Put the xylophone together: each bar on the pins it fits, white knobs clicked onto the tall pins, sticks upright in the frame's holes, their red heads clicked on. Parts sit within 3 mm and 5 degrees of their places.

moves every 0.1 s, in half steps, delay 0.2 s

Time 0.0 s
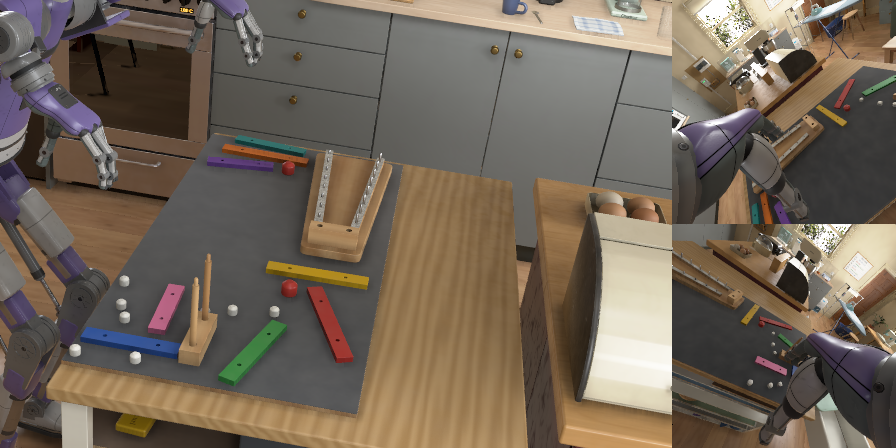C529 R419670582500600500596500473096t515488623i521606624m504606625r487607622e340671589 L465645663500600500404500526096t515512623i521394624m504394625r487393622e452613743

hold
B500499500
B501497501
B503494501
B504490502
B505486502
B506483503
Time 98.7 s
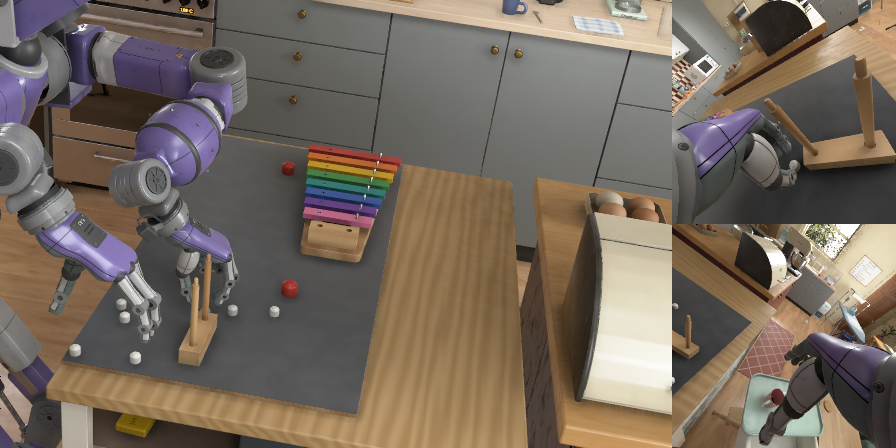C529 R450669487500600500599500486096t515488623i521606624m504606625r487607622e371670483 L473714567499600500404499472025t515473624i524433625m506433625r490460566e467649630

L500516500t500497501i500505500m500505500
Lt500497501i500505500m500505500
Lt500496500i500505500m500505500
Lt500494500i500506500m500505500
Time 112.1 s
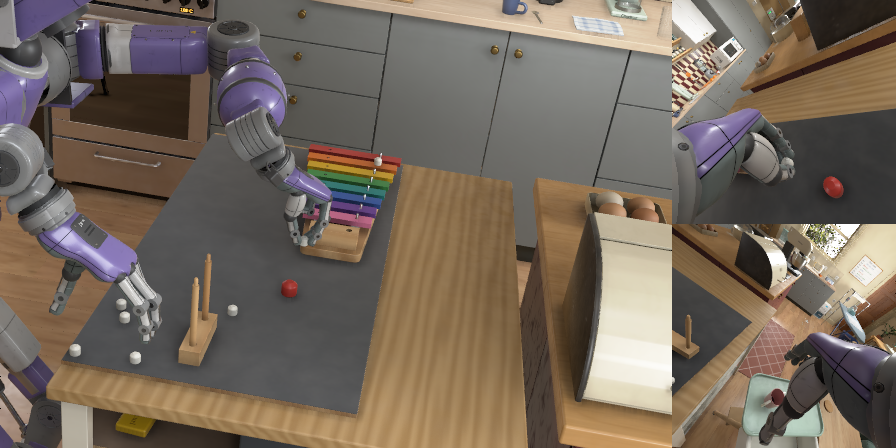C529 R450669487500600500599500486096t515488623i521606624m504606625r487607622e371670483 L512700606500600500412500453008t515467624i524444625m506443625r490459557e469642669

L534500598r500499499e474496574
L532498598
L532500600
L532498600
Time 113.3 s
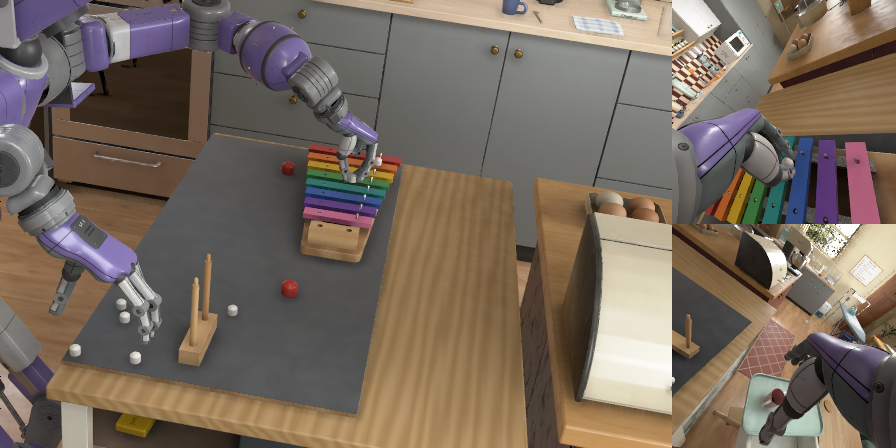C529 R450669487500600500599500486096t515488623i521606624m504606625r487607622e371670483 L534699672500600500412500453008t515467624i523444625m506443625r490457556e450643706

L532498598t500492497
L532500598t500491497m500505498
L532500600t501490497i499506498e500502500
L532502596t501489497e508504492
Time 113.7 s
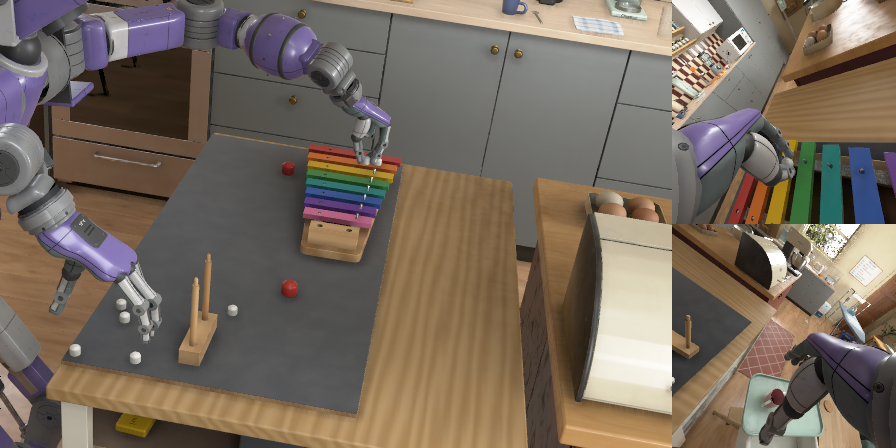C529 R450670487500600500599500486096t515488623i521606624m504606625r487607622e371670483 L542699696500600500412500453008t515467624i523444626m506443625r490457556e448646708

L528506586e514508486
L522514568m500506498e518508482
L514520538e514508486
L506518510e506510494
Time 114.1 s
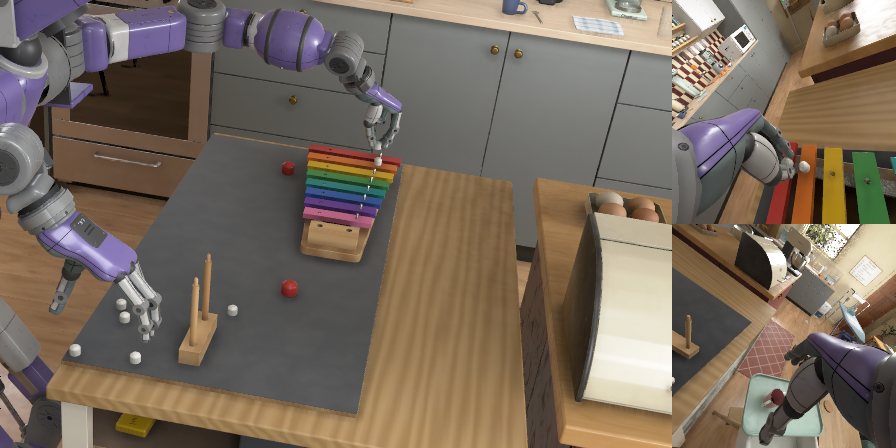C529 R450669487500600500599500486096t515488623i521606624m504606625r487607622e371670483 L547700713500600500412500453008t515467624i524444626m506443625r490457556e451647705

hold
L500502500
hold
hold
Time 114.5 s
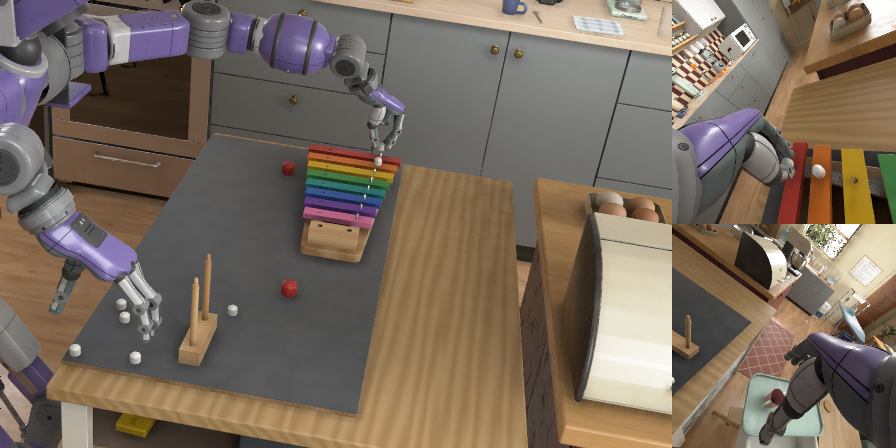C529 R450669487500600500599500486096t515488623i521606624m504606625r487607622e371670483 L548703716500600501412500453008t515467624i524445626m506443626r490457556e452648704

L500502498
L502506496498500500500
L502514498
L500518500
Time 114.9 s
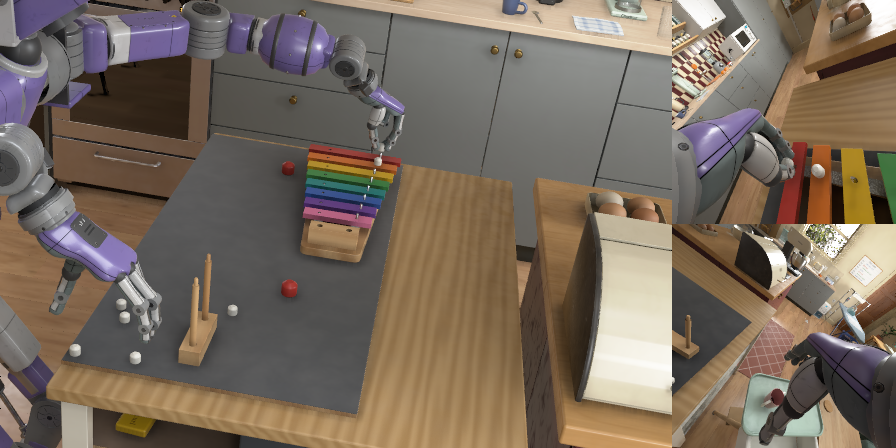C529 R450670487500600500599500486096t515488623i521606624m504606625r487607622e371670483 L548704716500600500412500453008t515467624i524445626m506443626r490457556e452648704

L498514500
hold
hold
L500500500
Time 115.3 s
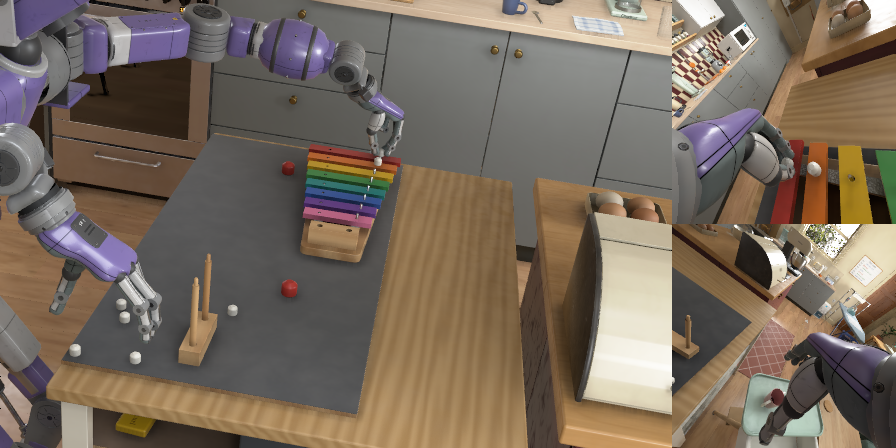C529 R450670487500600500599500486096t515488623i521606624m504606625r487607622e371670483 L548706716500600500412500453008t515466624i524444626m506443626r490457556e452650704

hold
Lt501492498i499504499m500505498
Lt500497499i500501499m500502499
Lt500501500i500499500m500499500
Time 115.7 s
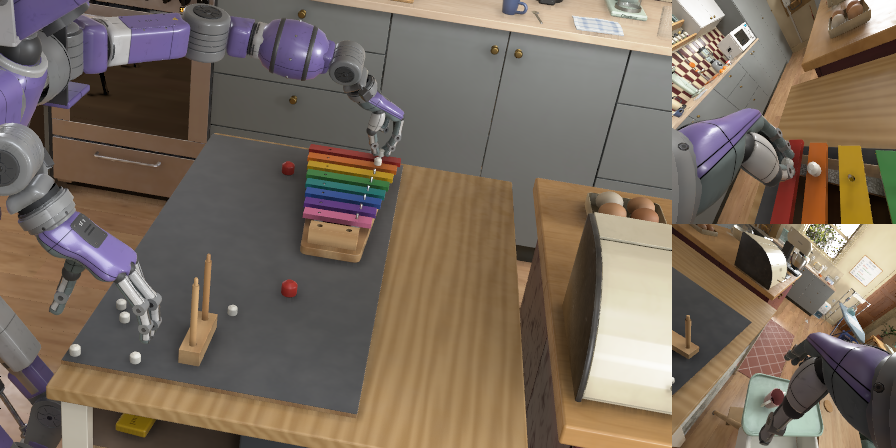C529 R450670487500600500599500486096t515488623i521606624m504606625r487607622e371670483 L549706716500600500412500453008t515467624i524444626m506443626r490457556e452650704

Lt500501500i500499500m500499500
Lt500502500i500498500m500498500
Lt500502500i500498500m500498500
Lt500503500i500497500m500497500
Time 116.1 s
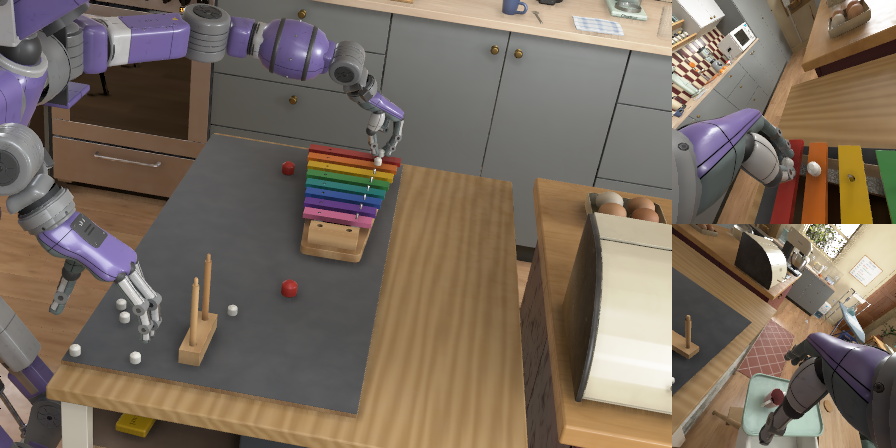C529 R450670487500600500599500486096t515488623i521606624m504606625r487607622e371670483 L548706716500600500412500453012t515469624i524442626m507441626r490457556e452650704

Lt500501500i500496500m500496500r500501501
Lt500499500i500496500r500501505
Lm500499500r500502506
Lr500502506
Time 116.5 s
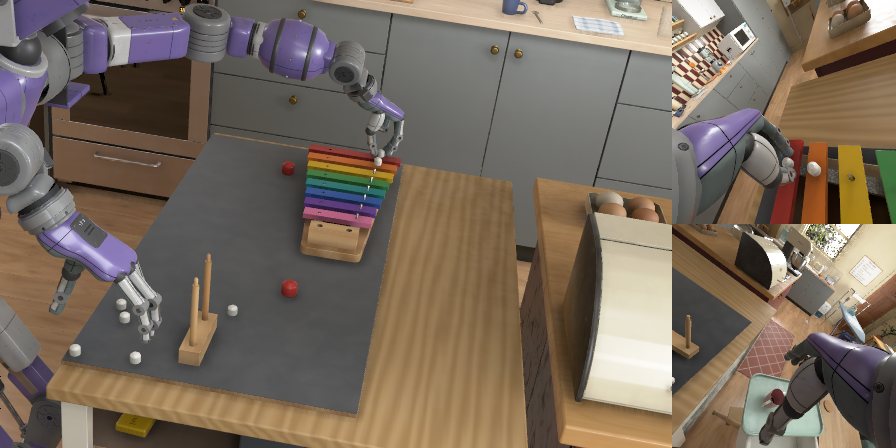C529 R450670487500600500599500486096t515488623i521606624m504606625r487607622e371670483 L548706716500600500412500453018t515470624i524438626m507437626r490458558e452650704

L500494500r500501505
L500490500t500497500i500504500m500504500r500500504
L498488500t500495500i500506500m500506500
L496488498i500506499m500506499
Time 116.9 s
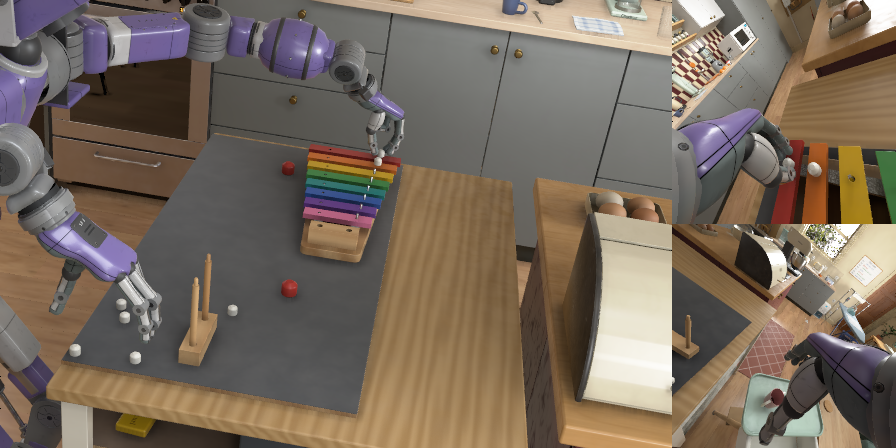C529 R450670487500600500599500486096t515488623i521606624m504606625r487607622e371670483 L549705716500600500412500453016t515469624i524438626m507438626r490460565e452649704

L496492498t500496500i500507499m500506499
Lt500496500m500503500
L500502500t500496500i499504500m499500500
L500506500t500496500i499504500m500499500
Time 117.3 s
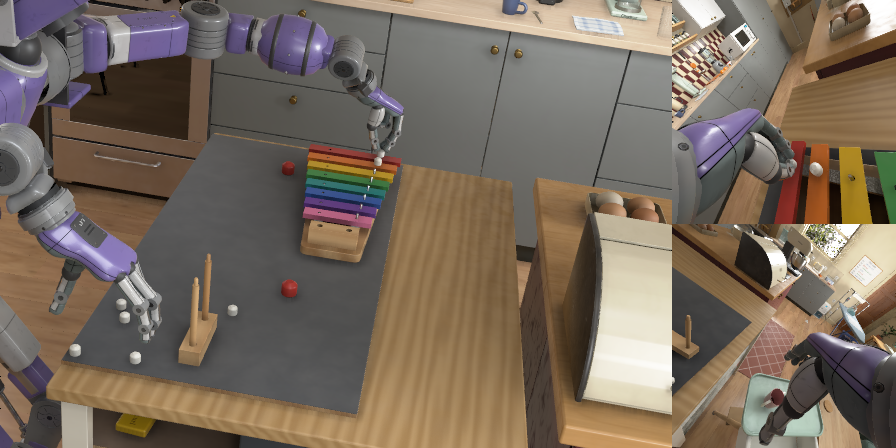C529 R450670487500600500599500486096t515488623i521606624m504606625r487607622e371670483 L548703716500600500412500453003t515463624i524446625m507445625r490460566e451648705

L500514500t500495500
L500522500t500495498i499502499m500503499
L498528500t501490496i499505498m500506498r500500498
L496532500t501493497i499503498m500505499
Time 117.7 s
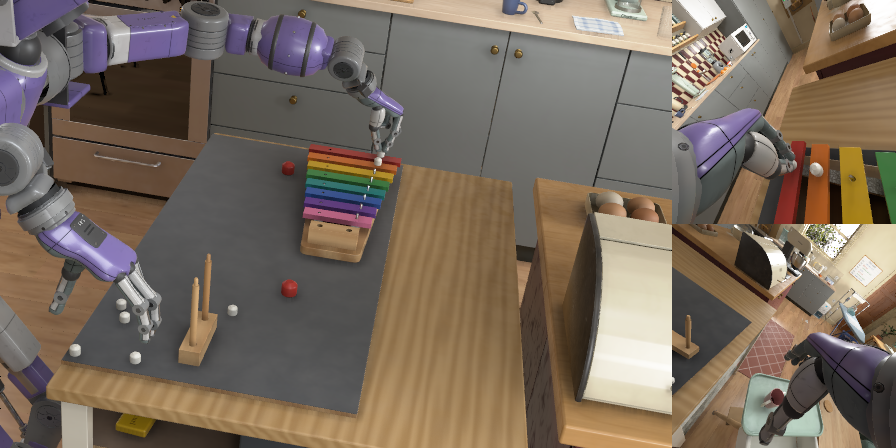C529 R450669487500600500599500486096t515488623i521606624m504606625r487607622e371670483 L548704716501600500412501453000t515460625i524448625m506444625r490460566e451649705

L496532500i499503499r500500498
hold
hold
hold
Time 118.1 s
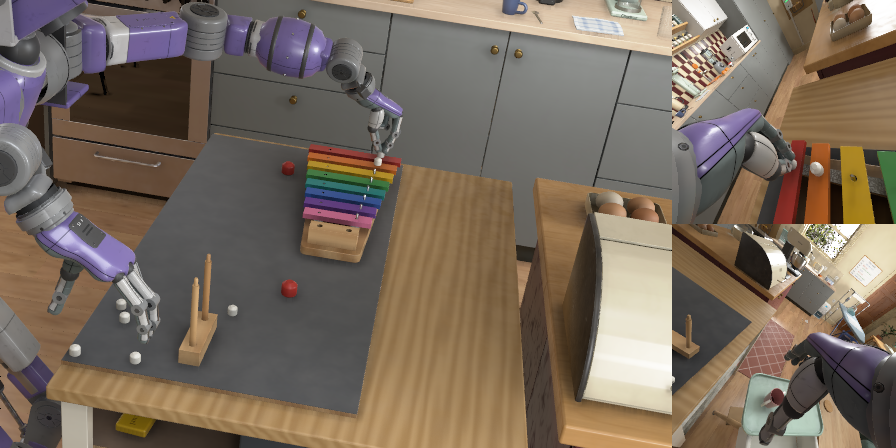C529 R450670487500600500599500486096t515488623i521606624m504606625r487607622e371670483 L548705716502600500412501453000t515458623i524447626m506443626r490460564e451649705

L500500498
L498476494
L488466480500502502500i499505498r500500499
L470468462500506500500t501496499
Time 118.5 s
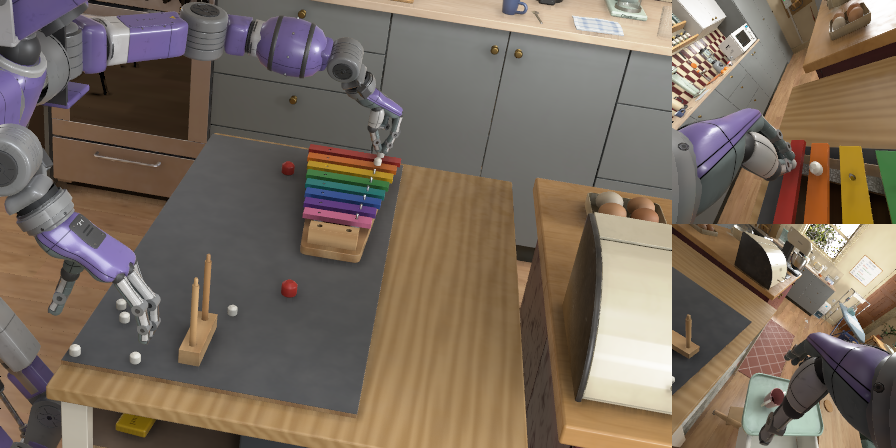C529 R451670487500600500599500486096t515488623i521606624m504606625r487607622e371671483 L548702715500600500412500453000t515456623i524448625m506447625r490460564e451649705

L454482440500510500500t500501500i500499500m500498500r499500500
L444496424500512500500t500510501i500491500m500491500r500500502e458488538
L438504414498514500500t500516502i501486501m500487501r500500503e460490534
L436506414498514502500t500515501i500487500m500489501
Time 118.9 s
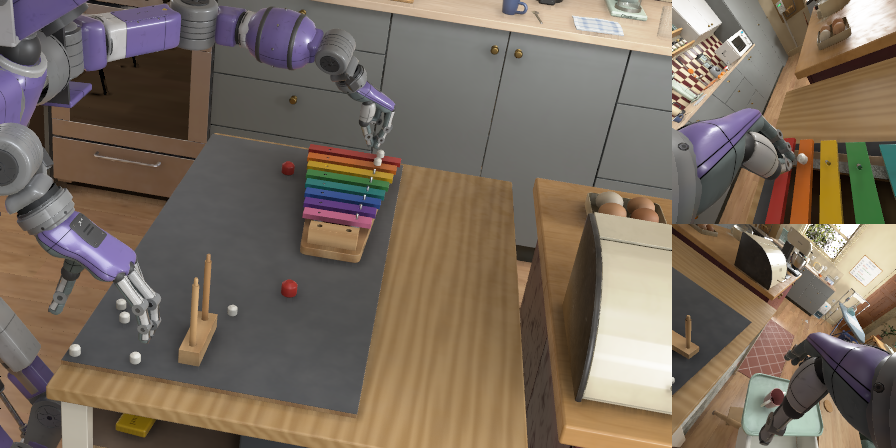C529 R450670487500600500599500486096t515488623i521606624m504606625r487607622e371670483 L537699701501600500408501460005t515462624i524443625m506441625r490460564e443646712

L438506416500514502500
L438508414500514502500
L438508414498514502500
L438506414498514502500
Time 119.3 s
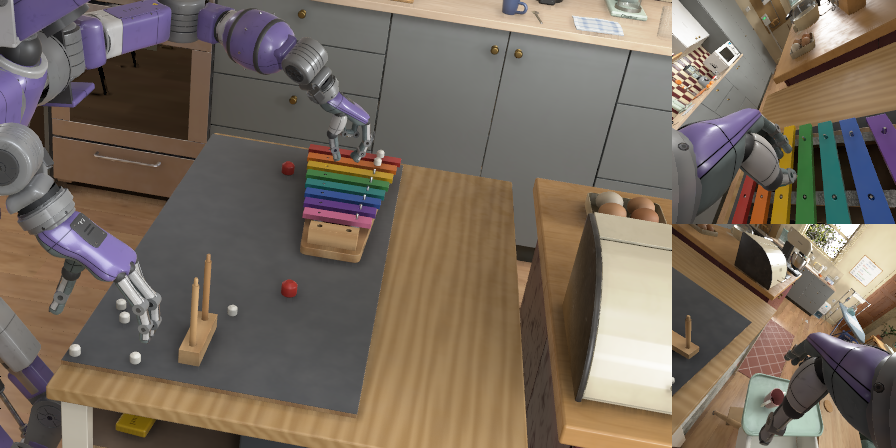C529 R450669487500600500599500486096t515488623i521606624m504606625r487607622e371670483 L523700682500600500405500470026t515473624i524433625m506433626r490460566e437646717

L438506414500514500500e500494500
L438508414500514500500
L440506416500514502500
L438508414500514502500
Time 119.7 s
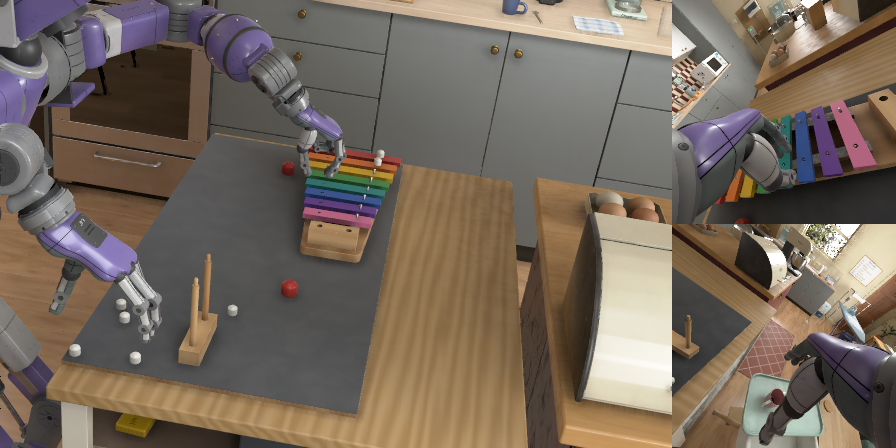C529 R450670487500600500599500486096t515488623i521606624m504606625r487607622e371671483 L512701666501600500402501478026t515474624i524433625m506433626r490460566e437646717

L438506414498514502500
L440506416498514502500e530496476
L440508416500514502500e538494468
L438506414500514500500e544496458
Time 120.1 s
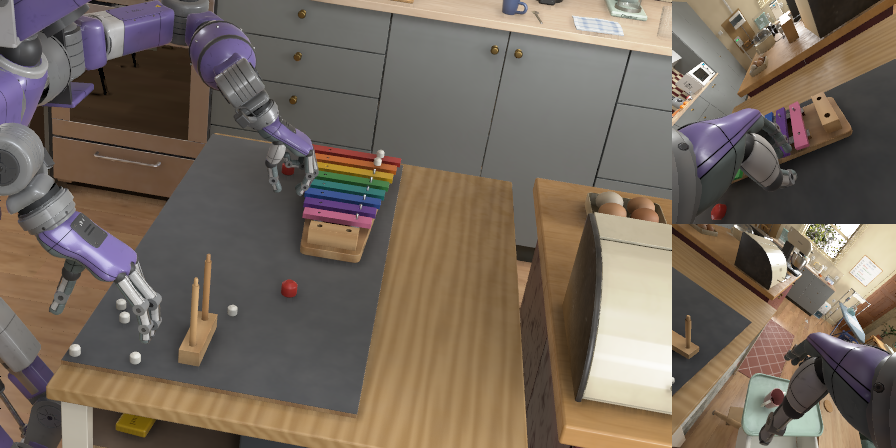C529 R450670487500600500599500486096t515488623i521606624m504606625r487607622e371671483 L496703645500600500400500490026t515474624i524433625m506433626r490460566e442646714

L436506412500514500500
L438508414500514502500
L438508414500516502500
L438506414500516500500e554500426
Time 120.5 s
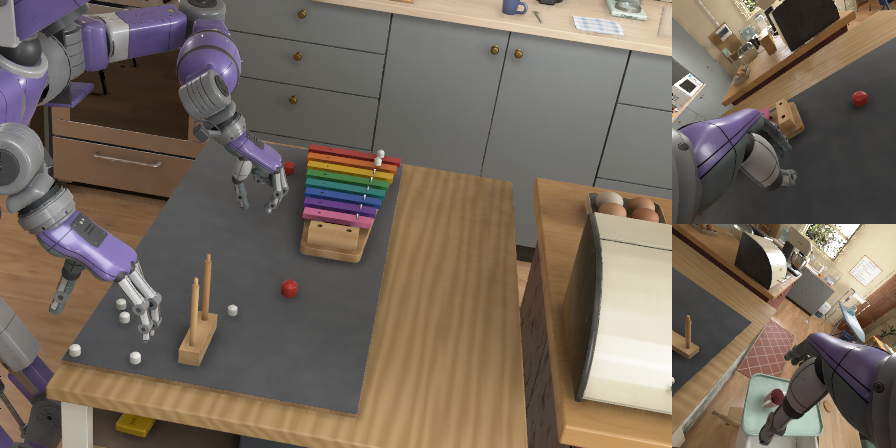C529 R450670487500600500599500486096t515488623i521606624m504606625r487607622e371670483 L484704629500600500400500499026t515474624i524433625m506433626r490460566e452646703

L438506416500514500500e552502416
L438506414500514502500e550504406
L440508414500514502500e544506400
L438508414500514500500e538510392
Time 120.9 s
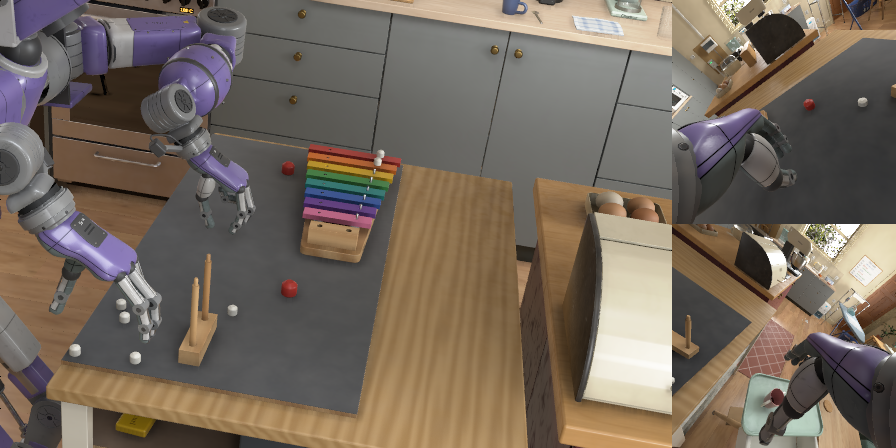C529 R450670487500600500599500486096t515488623i521606624m504606625r487607622e371670483 L471705610500600500401500510026t515474624i524433625m506433626r490460566e464646685

L438506416500514500500e528512390
L436506414500514500500e522514388
L438506412498514500500e510512384
L438506414498514500500e502514390
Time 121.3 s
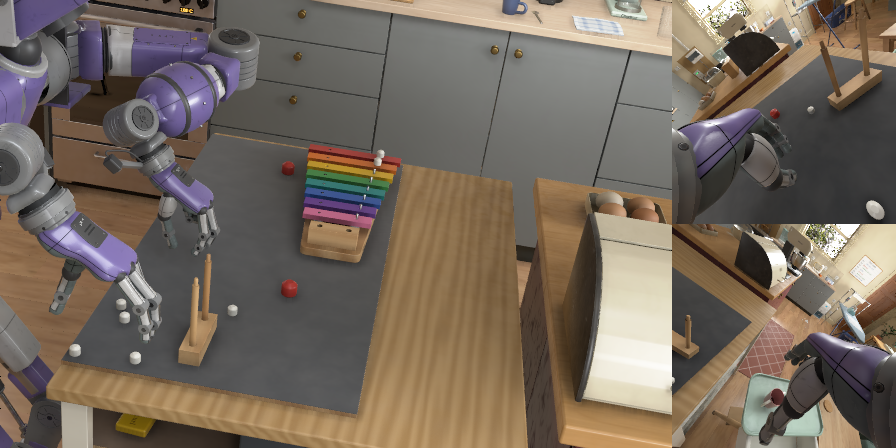C529 R450670487500600500599500486096t515488623i521606624m504606625r487607622e371670483 L455707589500600500402500522026t515474624i524433625m506433626r490460566e470649661

L438508416500514502500e492514392
L442510422500512502500
L452514436500510500500e482532422
L468518458500508500500e484542454
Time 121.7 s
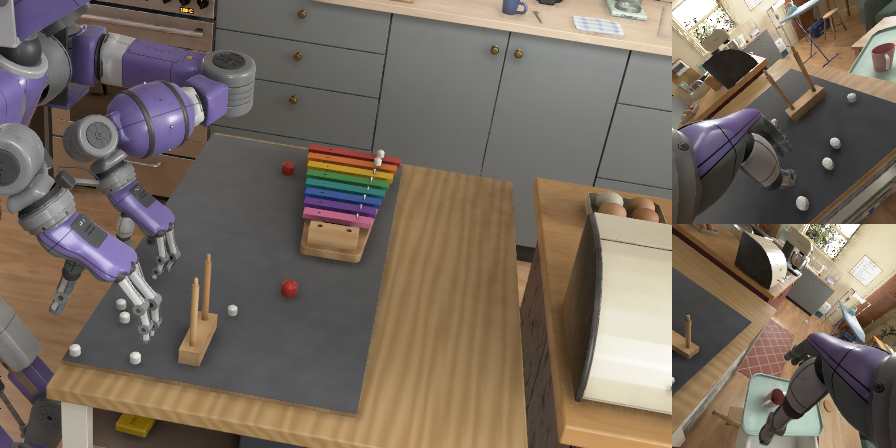C529 R450670487500600500599500486096t515488623i521606624m504606625r487607622e371670483 L442709571500600500405500531026t515474624i524433625m506433626r490460566e469652637

L486512480498504500500e492530482
L498504494
hold
hold
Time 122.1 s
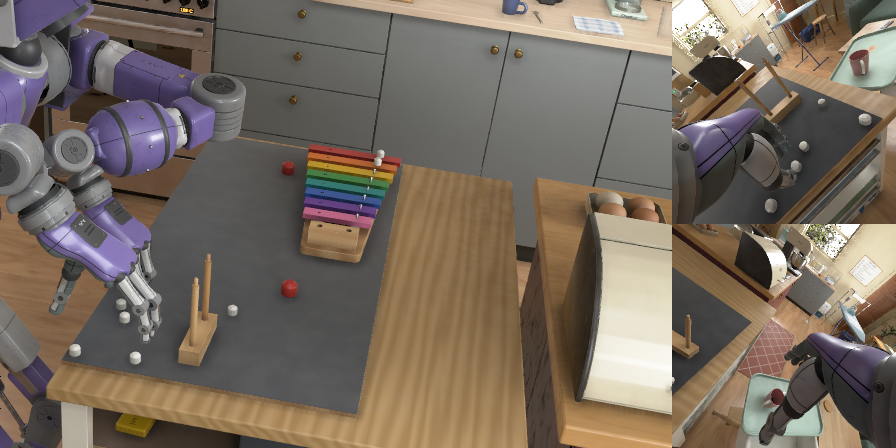C529 R450670487500600500599500486096t515488623i521606624m504606625r487607622e371671483 L440711567500600500406500534026t515474624i524433625m506433626r490460566e467658630

L500514500e498522504
L500528498t500497500i500502500m500503500e494544506
L500532498t500495500i500504500m500506500e494546506
L500526500i500504500e494534506
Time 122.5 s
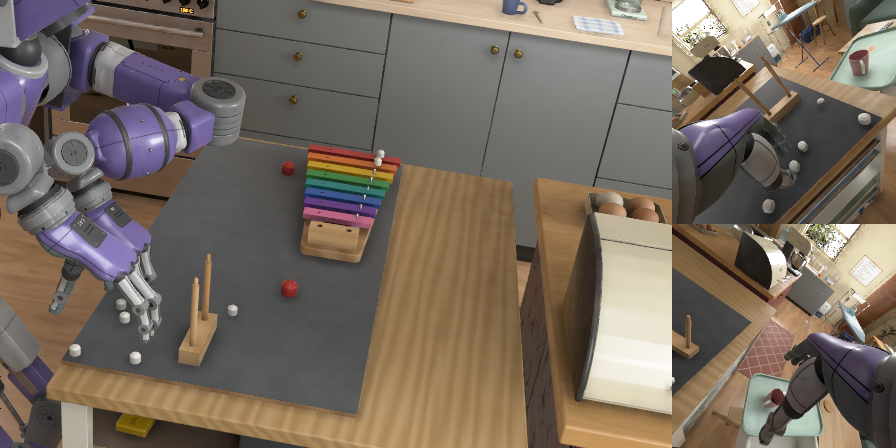C529 R450669487500600500599500486096t515488623i521606624m504606625r487607622e371670483 L439714566500600500406500534025t515473624i524433625m506433626r490460566e466663631

L500514500t500496500i500504500m500506500e496518504
Lt500497500i500505500m500506500
Lt500497500m500506499
Lt500496500i500505500m500506499
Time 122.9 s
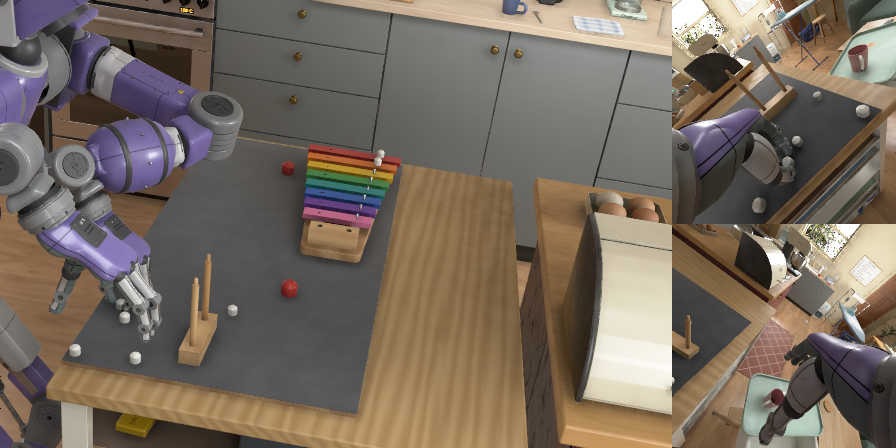C529 R450670487500600500599500486096t515488623i521606624m504606625r487607622e371670483 L439718566500600500406500534012t515468624i524440625m506442626r490460566e465667632

Lt500501500i500505500m500500499
Li500505500e500508502
L500496502t500494499i499501500m500503499
L504474506t501488497i499501499m500506499r500500497
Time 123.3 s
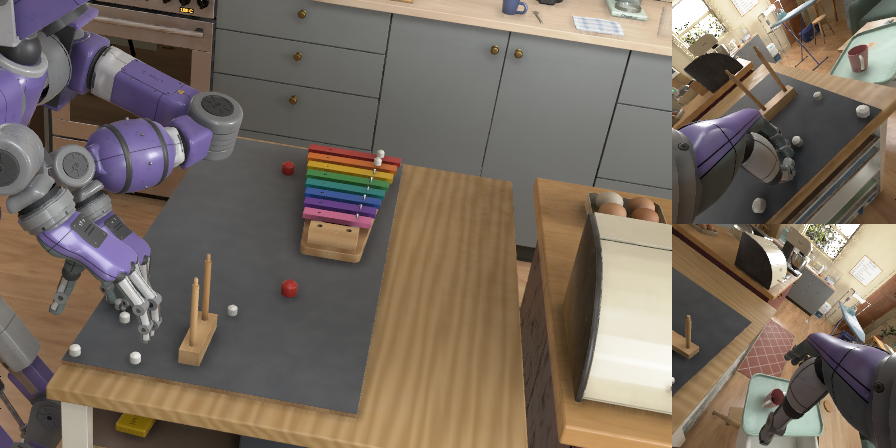C529 R450670487500600500599500486096t515488623i521606624m504606625r487607622e371671483 L440717566500600500406500534011t515469625i524444626m506443625r490460566e465668632

L512450514t501492498i499500499m500504499
L532446540t500493498i499503498r500500497e522448548
L552456564500498500500t500493498i499504498m499505498r500500497e526442584
L564472580500496500500t500491497i499505498e518462610
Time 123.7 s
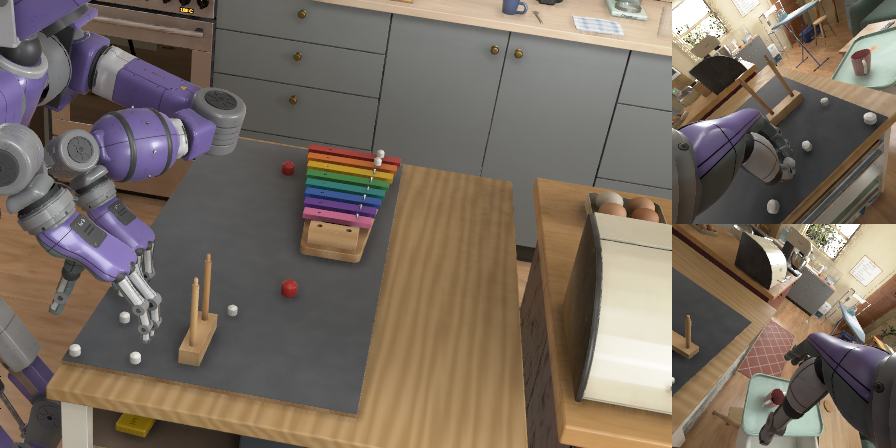C529 R450670487500600500599500486096t515488623i521606624m504606625r487607622e371671483 L443709571500600500406500534009t516467624i524442626m507444626r490460563e468662637

L570488586500494500500t500492498i500504499r500500497e508478624
L570494586t500491498m500505498r500499497
L570494584502496500500t500490497m500505497
L568496584502496500500t500489497i499505498m500506497r500499498
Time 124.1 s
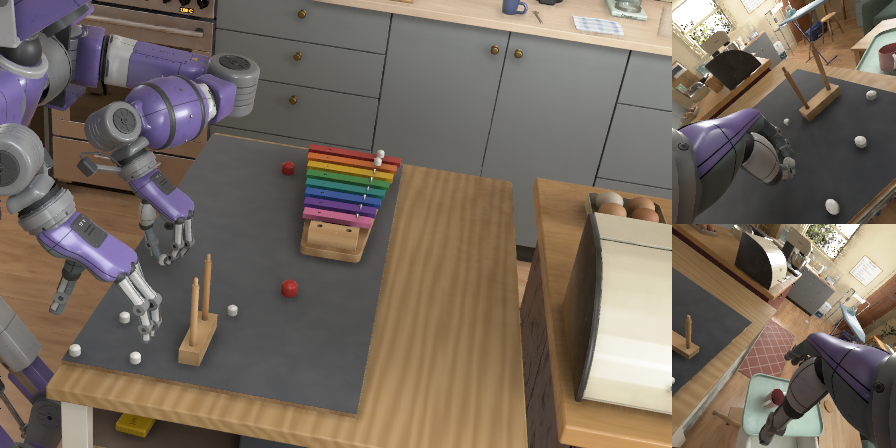C529 R450670487500600500599500486096t515488623i521606624m504606625r487607622e371671483 L458705589500600499405500531008t516467624i524442625m506444626r490459559e470656663

L568496584500496500500t500488496r500499498e460486616
L570494588500496500500e450484614
L570494588500496500500r500499499e444484606
L570496586500494500500e444488590
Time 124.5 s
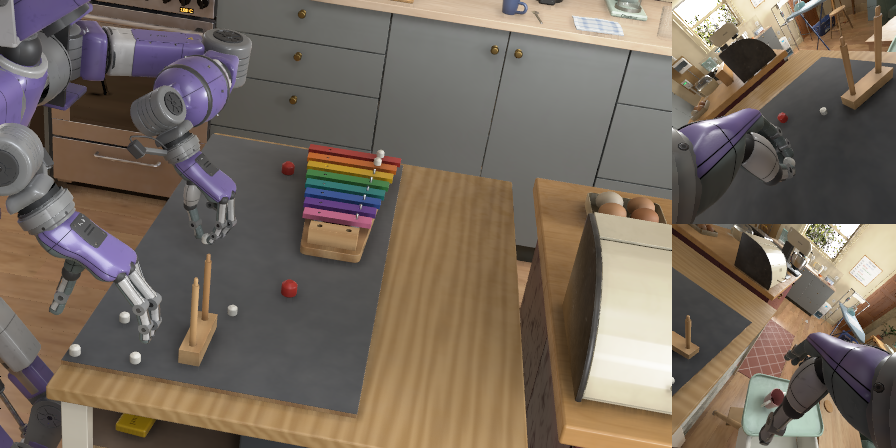C529 R450669487500600500599500486096t515488623i521606624m504606625r487607622e371670483 L473704607500600500404500528008t516466624i524442625m507444625r490458557e462653689

L572494586e442490578
L568494584500496500500e444492566
L568494584500496498500e448492554
L570496586500496498500
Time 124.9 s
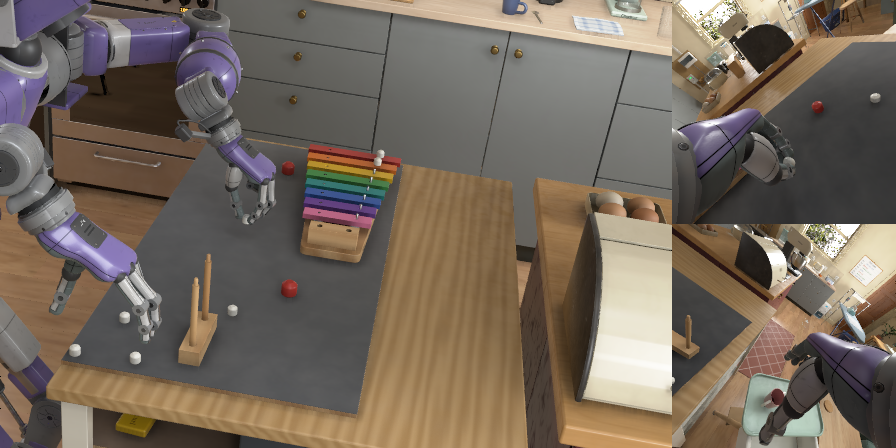C529 R450670487500600500599500486096t515488623i521606624m504606625r487607622e371671483 L490702628500600500403500524008t516466624i524442625m507444625r490457556e449651707

L572494586500496500500
L570496588502494500500
L570496588
L568494584500496498500t499489497m499507497
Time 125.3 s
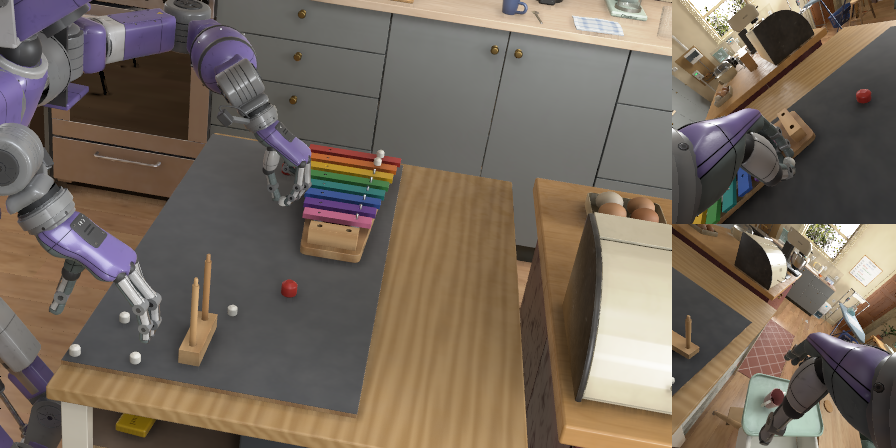C529 R450669487500600500599500486096t515488623i521606624m504606625r487607622e371671483 L505701647500600500402500521008t516466624i524442625m507444625r490457556e440650715

L570494586500496498500e488492508
L568494584500496500500
L570494584500496500500
L572496586500496500500
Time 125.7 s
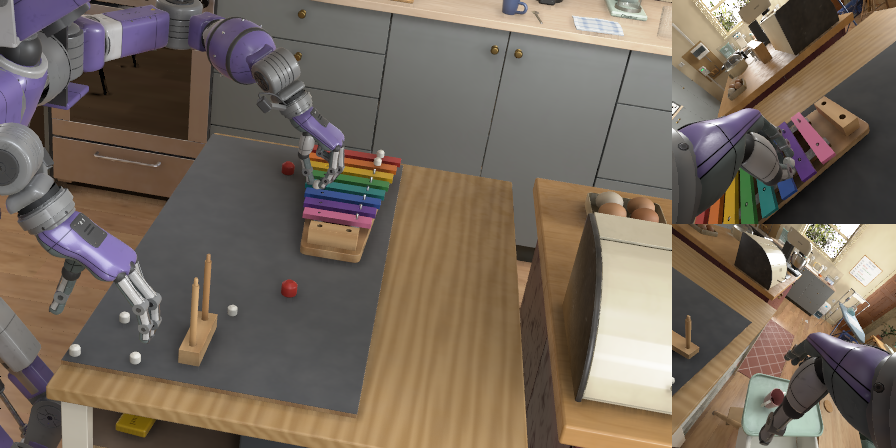C529 R450669487500600500599500486096t515488623i521606624m504606625r487607622e371670483 L520700666500600500402500518008t515466624i524443625m506444625r490457556e437649717

L570496584500496498500
L570496586502494498500
L568496584
L558504574500496498500e530500476
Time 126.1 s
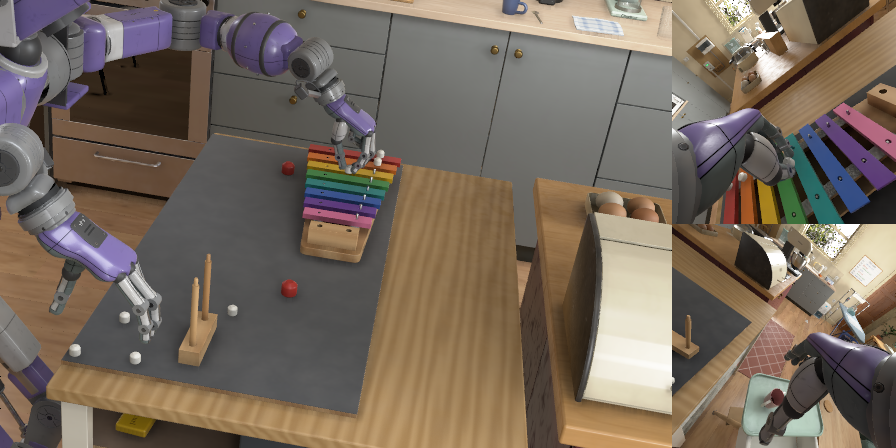C529 R450670487500600500599500486096t515488623i521606624m504606625r487607622e371671483 L536699685500600500401500515008t515466624i524443625m506444625r490457556e441650715

L550514562500496498500
L528516534
L510514512
L500508502t499491497i499504499m500506497
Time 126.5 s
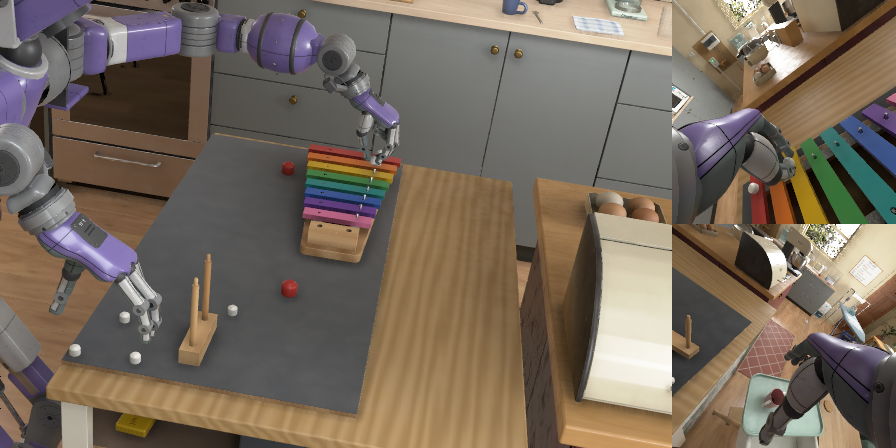C529 R450670487500600500599500486096t515488623i521606624m504606625r487607622e371671483 L544702696500600500401500514008t515466624i524443625m506444625r490457556e447651709

Lt499493498i499503499m500505497
hold
hold
L502506498m500505498
